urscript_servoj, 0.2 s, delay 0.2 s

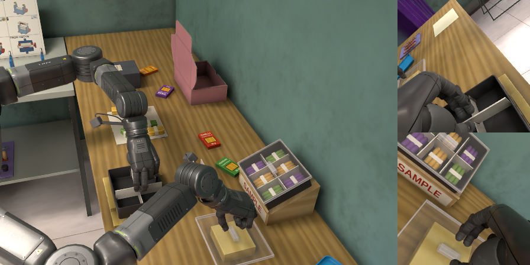R joints 95 51 -77 84 -115 66 -146, 652 -299 81, 4 0 -100, 100 4 4, 26, tips 15 26 125, 24 67 126, 7 67 125, -10 40 66, -22 39 60. L joints 102 19 -89 96 100 -54 -11, 453 -87 72, -1 -2 -100, -7 100 -2, 7, tips 14 -35 125, 24 -57 126, 7 -58 125, -10 -41 58, -22 -40 53. Torso joints 188. Base. Camera 332 -930 853, 26 77 -58, 95 -29 4
servoj([1.6516, 0.8825, -1.3471, 1.4716, -2.0026, 1.1463, -2.5477]) # right
rq_move(186) # right
set_thumb([0.015, 0.026, 0.125]) # right
set_index([0.024, 0.067, 0.126]) # right
set_middle([0.007, 0.067, 0.125]) # right
set_ring([-0.010, 0.040, 0.066]) # right
set_little([-0.022, 0.039, 0.060]) # right
servoj([1.7777, 0.3386, -1.5542, 1.6766, 1.7499, -0.9416, -0.1959]) # left
rq_move(235) # left
set_thumb([0.014, -0.035, 0.125]) # left
set_index([0.024, -0.057, 0.126]) # left
set_middle([0.007, -0.058, 0.125]) # left
set_ring([-0.010, -0.041, 0.058]) # left
set_little([-0.022, -0.040, 0.053]) # left
set_torso([0.188])
set_base([0.000, 0.000, 0.0000])

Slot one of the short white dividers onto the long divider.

set_index([0.023, 0.067, 0.125]) # right
servoj([1.8137, 0.2925, -1.5542, 1.6338, 1.7772, -1.0202, -0.2222]) # left
rq_move(255) # left
set_thumb([0.015, -0.040, 0.125]) # left
set_index([0.024, -0.054, 0.126]) # left
set_middle([0.007, -0.054, 0.125]) # left
set_ring([-0.010, -0.040, 0.066]) # left
set_little([-0.021, -0.039, 0.060]) # left
set_base([0.000, 0.000, 0.0002])
